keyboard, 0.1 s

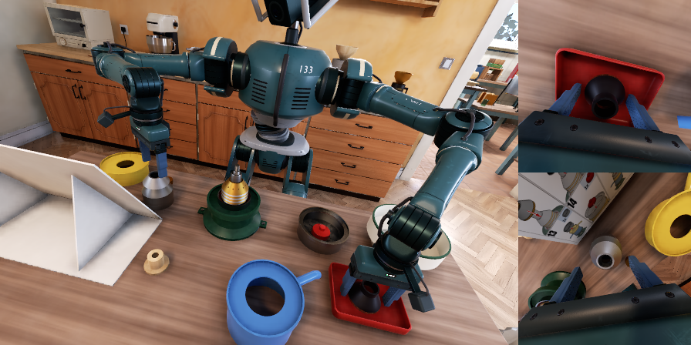R -237 351 526, 0 100 0, -71 0 71, 84. L 292 463 275, 0 100 0, -98 0 17, 82. Base. Camera 481, 7 54 84, 99 -13 0

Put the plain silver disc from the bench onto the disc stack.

-
